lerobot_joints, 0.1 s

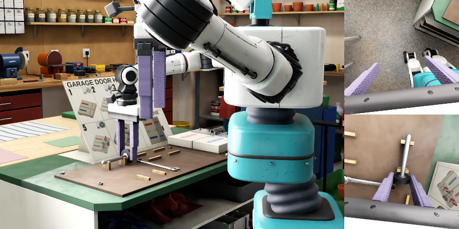R joints 87 59 -97 96 87 -81 -22, 476 -333 38, 1 0 -100, 86 -51 1, 44. L joints 126 59 -87 130 127 -103 76, 280 220 283, 0 0 -100, 0 -100 0, 128. Torso joints 392. Base. Camera 85 1201 437, 16 -97 -17, -99 -16 0
{"right_j1.pos": 87.4, "right_j2.pos": 58.9, "right_j3.pos": -97.2, "right_j4.pos": 96.0, "right_j5.pos": 87.4, "right_j6.pos": -80.5, "right_j7.pos": -22.1, "right_grip.pos": 35, "left_j1.pos": 126.1, "left_j2.pos": 58.8, "left_j3.pos": -86.8, "left_j4.pos": 129.5, "left_j5.pos": 126.9, "left_j6.pos": -103.2, "left_j7.pos": 75.6, "left_grip.pos": 100, "t1.pos": 391.6, "forward.pos": 0.0, "left.pos": 0.0, "turn_left.pos": 0.0}

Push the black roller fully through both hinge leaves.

{"right_j1.pos": 88.8, "right_j2.pos": 59.3, "right_j3.pos": -96.3, "right_j4.pos": 96.7, "right_j5.pos": 88.2, "right_j6.pos": -82.5, "right_j7.pos": -22.0, "right_grip.pos": 27, "left_j1.pos": 126.1, "left_j2.pos": 58.9, "left_j3.pos": -86.8, "left_j4.pos": 129.6, "left_j5.pos": 126.9, "left_j6.pos": -103.2, "left_j7.pos": 75.7, "left_grip.pos": 100, "t1.pos": 391.7, "forward.pos": -0.1, "left.pos": 0.0, "turn_left.pos": 0.0}
